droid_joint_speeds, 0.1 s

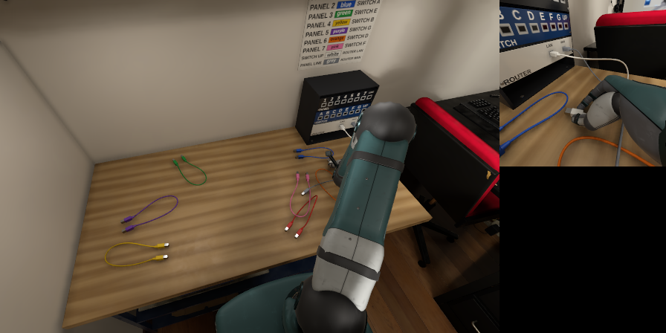R joints 39 52 109 -35 57, 574 -365 814, 68 11 -73, 16 -99 0, 2, tips 15 35 124, 16 60 126, 7 44 69. Torso joints 613. Base. Head -15 49. Camera 15 153 1562, 64 -17 -75, -26 -97 0

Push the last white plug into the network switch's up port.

[0.00, 0.35, 0.10, -1.14, 0.67, 1.00, 0.000, 0.000, 0.000, 0.000, 0.000, 0.000, 0.000, 0.000, 0.000, 0.000, 0.000, 0.000, 0.00, 0.00, 0.00]
